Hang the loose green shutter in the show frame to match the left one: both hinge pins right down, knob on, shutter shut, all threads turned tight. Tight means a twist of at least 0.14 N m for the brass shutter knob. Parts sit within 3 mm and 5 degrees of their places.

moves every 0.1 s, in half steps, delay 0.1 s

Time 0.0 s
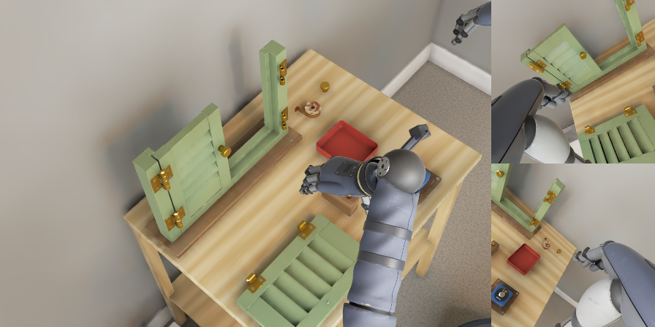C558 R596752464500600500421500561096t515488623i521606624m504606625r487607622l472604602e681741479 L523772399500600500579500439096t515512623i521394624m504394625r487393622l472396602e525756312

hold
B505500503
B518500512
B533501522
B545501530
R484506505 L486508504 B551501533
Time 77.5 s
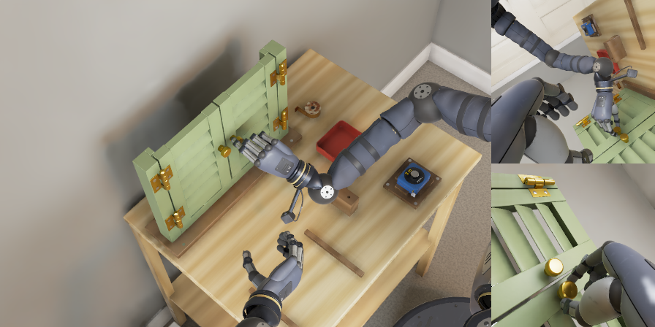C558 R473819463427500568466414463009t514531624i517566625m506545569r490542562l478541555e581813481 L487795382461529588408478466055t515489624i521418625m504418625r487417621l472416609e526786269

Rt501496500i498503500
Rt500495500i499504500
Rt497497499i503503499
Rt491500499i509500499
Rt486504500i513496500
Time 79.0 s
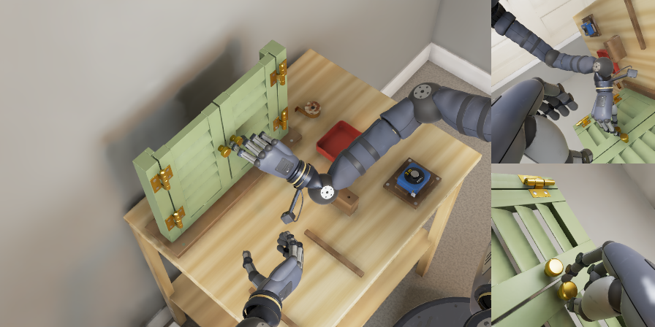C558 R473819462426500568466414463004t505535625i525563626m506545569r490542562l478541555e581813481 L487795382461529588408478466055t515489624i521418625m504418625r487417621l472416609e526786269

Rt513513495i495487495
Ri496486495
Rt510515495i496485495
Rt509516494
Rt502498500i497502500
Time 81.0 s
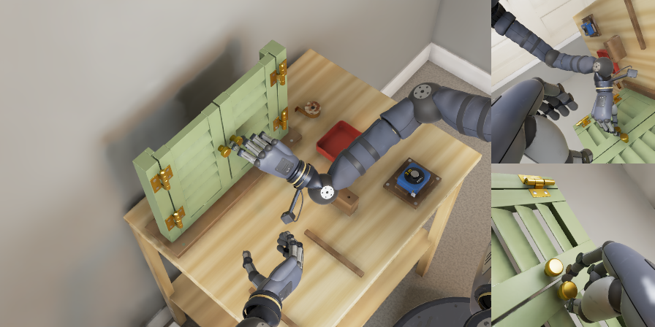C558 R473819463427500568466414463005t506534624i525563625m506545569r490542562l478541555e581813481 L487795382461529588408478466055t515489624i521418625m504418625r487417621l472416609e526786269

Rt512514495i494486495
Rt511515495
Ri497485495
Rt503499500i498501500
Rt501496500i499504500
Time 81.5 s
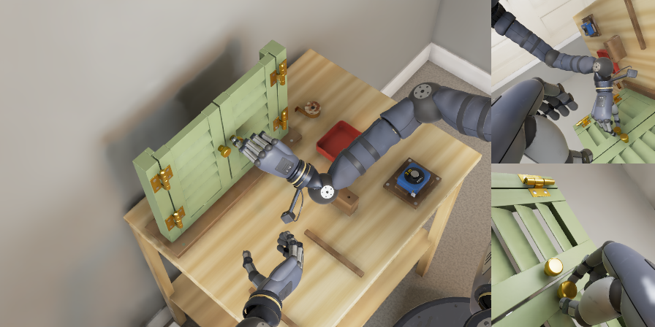C558 R473819463427500568466414463009t515531625i515566625m506545569r490542562l478541555e581813481 L487795382461529588408478466055t515489624i521418625m504418625r487417621l472416609e526786269

Rt500495499i500504500
Rt496497500i504503500
Rt490500500i510499500
Rt486505500i514495500
Rt486507500i512493500
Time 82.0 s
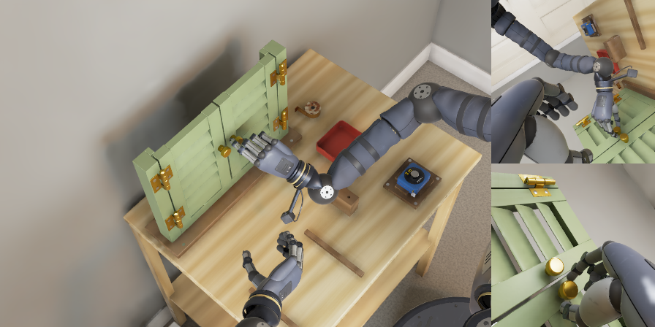C558 R472819463427500568466414463015t509527624i522569626m506545569r490542562l478541555e581813481 L487795382461529588408478466055t515489624i521418625m504418625r487417621l472416609e526786269

Rt495509499i505492499
Rt504512499i497489498
Rt511515498i493485496
Rt513510499i494488496
Ri494489496
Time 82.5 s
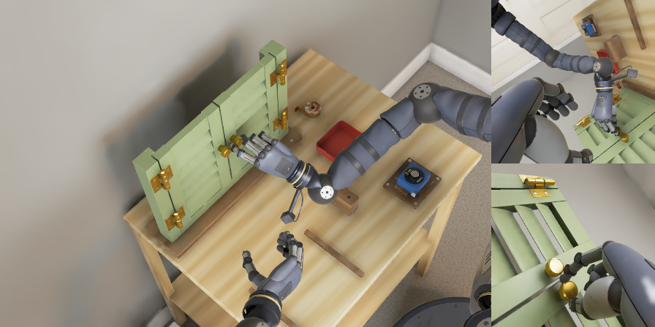C558 R472819463427500568466414463001t502537624i528561625m506545569r490542562l478541555e581813481 L487795382461529588408478466055t515489624i521418625m504418625r487417621l472416609e526786269

Rt512509498
Rt513509497i494488495
Rt513510496i494488495
Rt513512496i493487495
Rt513513495
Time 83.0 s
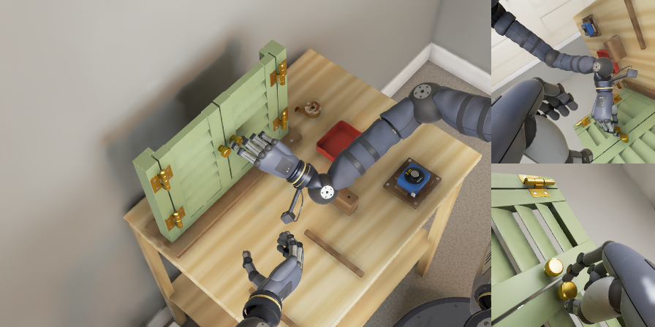C558 R473819463427500568466414463006t507533624i524564626m506545569r490542562l478541555e581813481 L487795382461529588408478466055t515489624i521418625m504418625r487417621l472416609e526786269

Ri495486495
Rt510516494
Rt503500499i497500499
Rt501497500i499503500
Rt500495500i500504500
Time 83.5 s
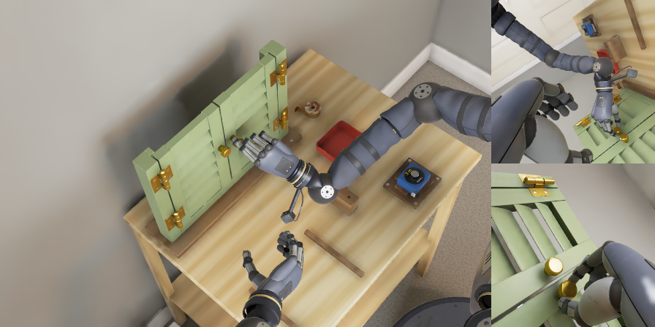C558 R473819463427500568466414463011t516530624i515567625m506545569r490542562l478541555e581813481 L487795382461529588408478466055t515489624i521418625m504418625r487417621l472416609e526786269

Rt498496500i502503500
Rt492499500i507501500
Rt487503500i513497500
Rt486507500i514494500
Rt491508500i508492500
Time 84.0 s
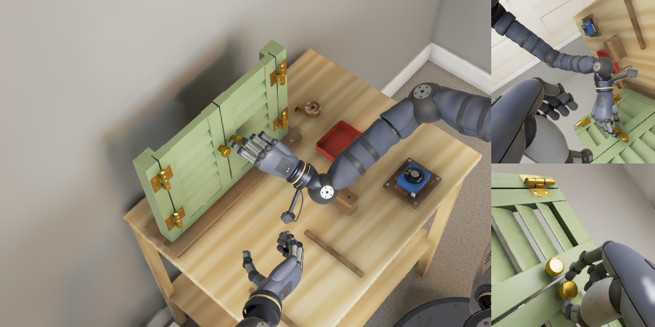C558 R472819463427500568466414463014t506528624i525568625m506545569r490542562l478541555e581813481 L487795382461529588408478466055t515489624i521418625m504418625r487417621l472416609e526786269

Rt500511499i500490498
Rt509514498i494486496
Rt512515497i493485495
Rt512509499i494489497
Rt512508498
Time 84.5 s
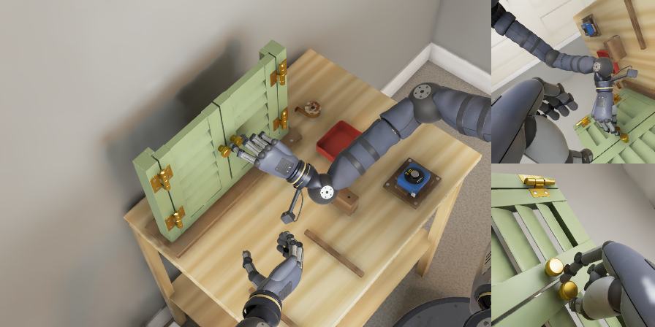C558 R472819463427500568466414463000t502538624i528560625m506545569r490542562l478541555e581813481 L487795382461529588408478466055t515489624i521418625m504418625r487417621l472416609e526786269

Rt513509498i494489496
Rt513510497i494488495
Rt513511496i493488495
Rt513513495i494487495
Rt513514495i495486495
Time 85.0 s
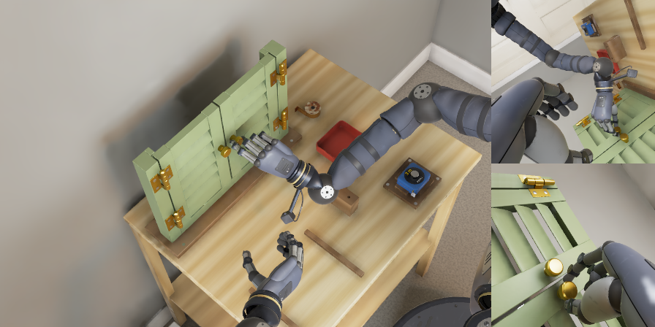C558 R473819463427500568466414463007t508533624i522564626m506545569r490542562l478541555e581813481 L487795382461529588408478466055t515489624i521418625m504418625r487417621l472416609e526786269

Ri497485495
Rt509516494i498485495
Rt502498499i497502499
Rt501495500i498505500
Rt500495500i501505500
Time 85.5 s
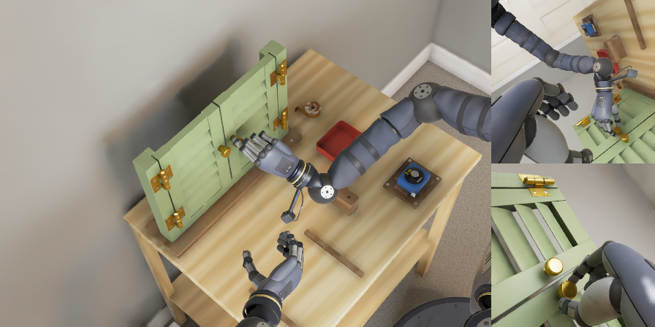C558 R473819463427500568466414463011t515530624i515567625m506545569r490542562l478541555e581813481 L487795382461529588408478466055t515489624i521418625m504418625r487417621l472416609e526786269

Rt495497500i506502500
Rt489502500i511498500
Rt485506500i514494500
Rt488508500i510493500
Rt497509499i504491499
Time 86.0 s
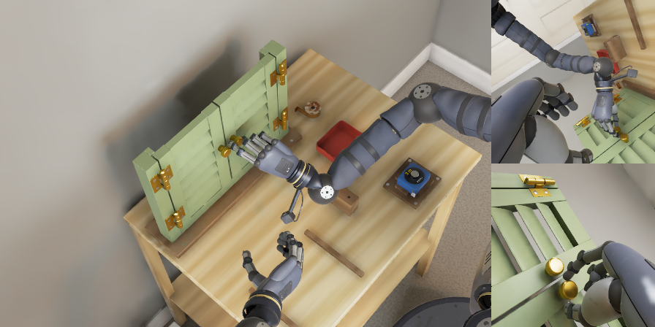C558 R472819463427500568466414463011t503530624i528566625m506545569r490542562l478541555e581813481 L487795382461529588408478466055t515489624i521418625m504418625r487417621l472416609e526786269

Rt506513498i496488497
Rt511515498i493485496
Rt512509499i493488497
Rt512509499i494489497
Rt513509498i494489496
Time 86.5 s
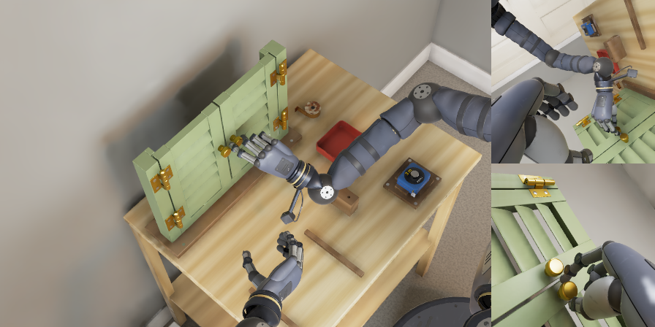C558 R472819462427500568466414463001t503537624i527561626m506545569r490542562l478541555e581813481 L487795382461529588408478466055t515489624i521418625m504418625r487417621l472416609e526786269

Rt513510497i494489495
Rt513511496i494488495
Rt513512495i494487494
Rt512514495i495486495
Rt511515495i496485495
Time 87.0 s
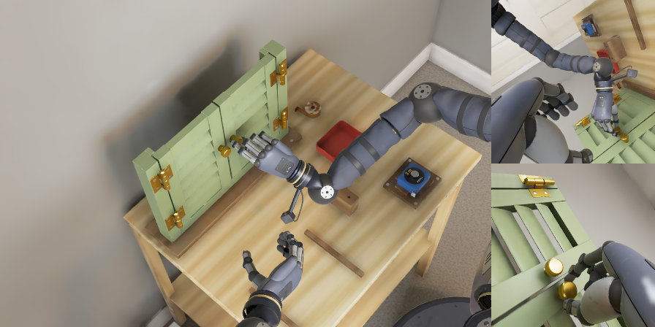C558 R473819463427500568466414463008t510532624i520565625m506545569r490542562l478541555e581813481 L487795382461529588408478466055t515489624i521418625m504418625r487417621l472416609e526786269

Ri498485495
Rt503499500i498501500
Rt501496499i499504500
Rt500495499i499505500
Rt497497499i503503499
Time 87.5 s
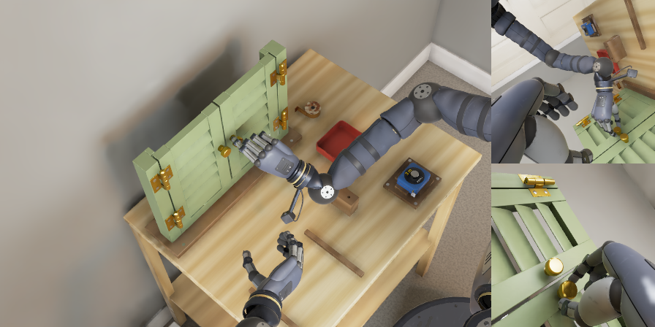C558 R473819463427500568466414463013t515529624i515568626m506545569r490542562l478541555e581813481 L487795382461529588408478466055t515489624i521418625m504418625r487417621l472416609e526786269

Rt491500500i509500500
Rt486504500i513496500
Rt486507500i513493500
Rt493508500i507492499
Rt503511499i499489498
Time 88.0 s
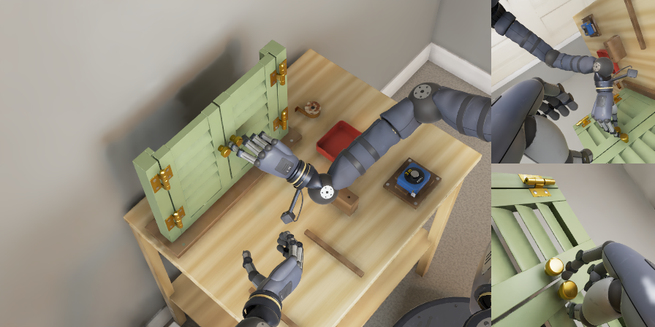C558 R472819463427500568466414463009t500531624i530565625m506545569r490542562l478541555e581813481 L487795382461529588408478466055t515489624i521418625m504418625r487417621l472416609e526786269

Rt510515498i493486496
Rt511514498i492485496
Rt512509499i494489497
hold
Rt514509498i495489496
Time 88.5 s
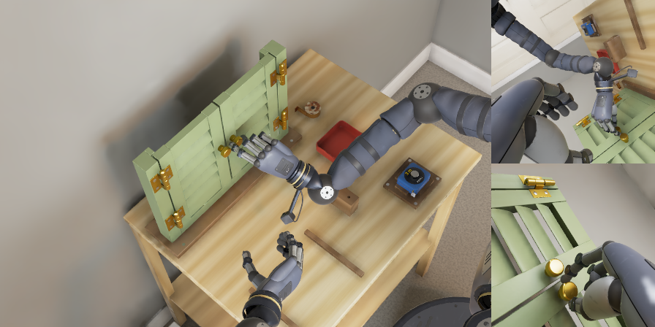C558 R472819462426500568466414463002t503536624i527561626m506545569r490542562l478541555e581813481 L487795382461529588408478466055t515489624i521418625m504418625r487417621l472416609e526786269

Rt513511496i494489495
Rt513512496i493488495
Rt513513495
Ri495486495
Rt510515494
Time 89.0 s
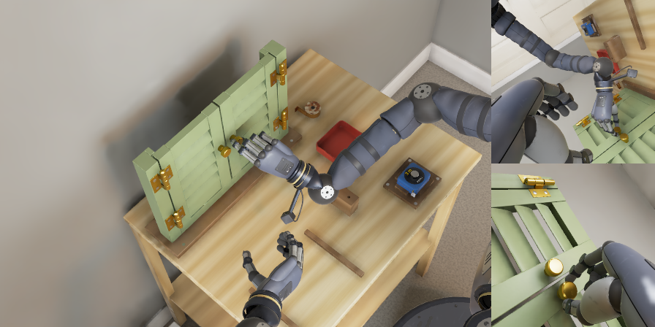C558 R473819463427500568466414463008t511532625i520565626m506545569r490542562l478541555e581813481 L487795382461529588408478466055t515489624i521418625m504418625r487417621l472416609e526786269

R498502501
Rt502498500i499502500
Rt500495500i499505500
Rt499495500i501505500
Rt493498500i506502500
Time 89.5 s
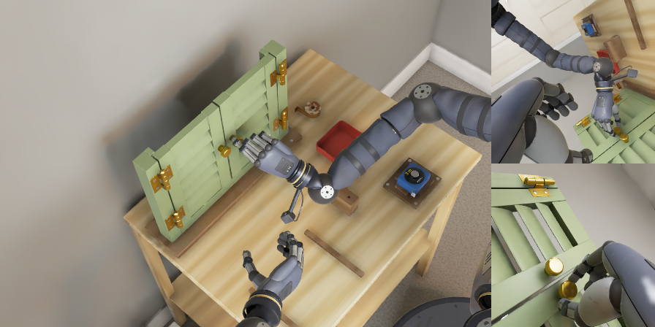C558 R472819463427500568466414463014t515528624i515569625m506545569r490542562l478541555e581813481 L487795382461529588408478466055t515489624i521418625m504418625r487417621l472416609e526786270

Rt488502500i512498500
Rt485506500i514494500
Rt490508500i510492500
Rt499510499i502490499
Rt508514498i495487497
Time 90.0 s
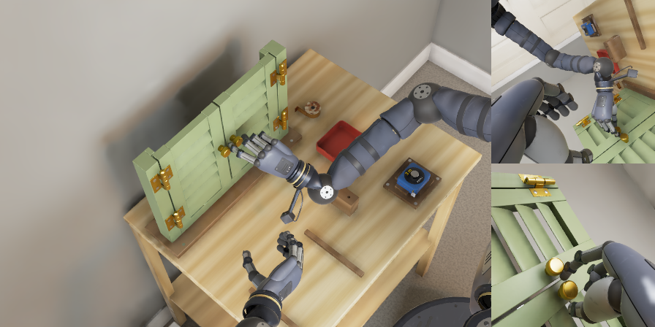C558 R472819463427500568466414463007t500533624i531564626m506545569r490542562l478541555e581813481 L487795382461529588408478466055t515489624i521418625m504418625r487417621l472416609e526786269

Rt512515497i493485495
Rt512509499i493489496
Rt512508499
Rt513509498i494489496
Rt513510497i494489496
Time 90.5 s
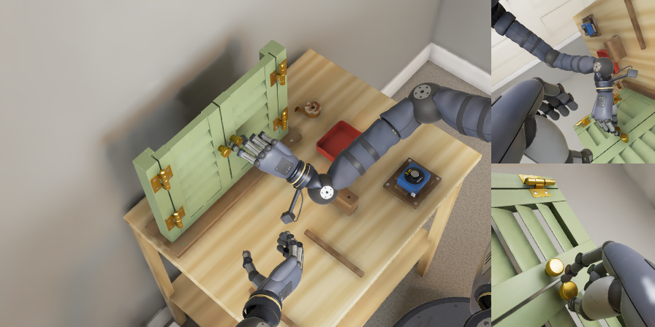C558 R472819463427500568466414463003t504536624i526562625m506545569r490542562l478541555e581813481 L487795382461529588408478466055t515489624i521418625m504418625r487417621l472416609e526786269

Rt513511496i494488495
Rt514512495i494487495
Rt513514495i495486495
Ri496485495
Rt509516495
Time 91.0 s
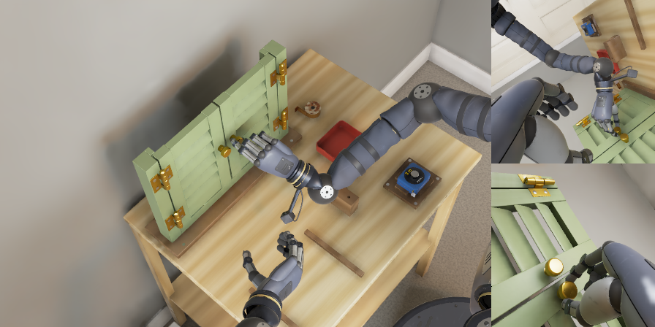C558 R472819463427500568466414463009t512531624i518565626m506545569r490542562l478541555e581813481 L487795382461529588408478466055t515489624i521418625m504418625r487417621l472416609e526786269

Rt503499499i498501499
Rt502496499i499504499
Rt501495500i500504500
Rt496497500i504502500
Rt490500500i510499500
